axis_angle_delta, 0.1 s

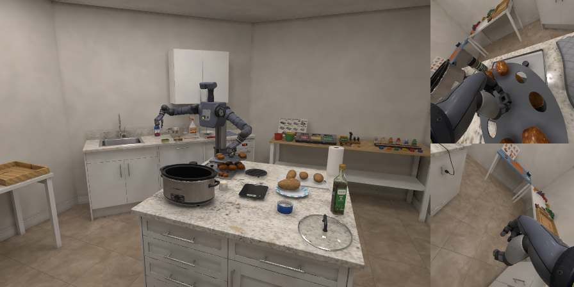R 521 -290 288, 0 -1 -100, 97 26 0, 22, tips 15 21 124, 15 73 126, 7 43 74, -10 40 66, -21 39 59. L 410 616 131, 2 -2 -100, -82 58 -3, 9, tips 16 -29 124, 15 -61 126, 6 -45 63, -10 -43 56, -22 -41 51. Base. Camera 1972 1981 715, -69 -69 -22, -71 71 0

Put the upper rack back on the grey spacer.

right position: -0.1 -0.1 0.0; gripper: 2.2; thumb: 0.0 0.0 0.0; index: 0.0 0.0 0.0; middle: 0.0 0.0 0.0; ring: 0.0 0.0 0.0; little: 0.0 0.0 -0.1
left position: 0.0 -0.1 -0.3; rotation: 0.81 -0.58 -0.02 0.1; gripper: 0.0; thumb: 0.3 -3.3 -1.4; index: 0.7 3.4 -1.7; middle: 0.0 0.0 0.0; ring: 0.0 0.0 0.0; little: 0.0 0.0 0.0
base: 0.0 0.0 0.0
